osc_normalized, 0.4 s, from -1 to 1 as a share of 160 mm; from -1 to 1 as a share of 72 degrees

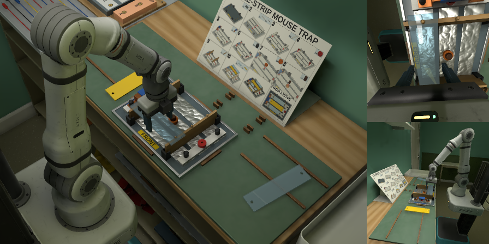R 375 69 98, 0 0 -100, 100 3 0, 68. Base. Camera -121 -663 1181, 39 49 -78, 77 -63 -1

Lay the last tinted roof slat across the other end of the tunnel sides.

[0.023, -0.051, 0.124, 0.000, 0.000, -0.035, -0.35, 0.000, 0.000, 0.000]
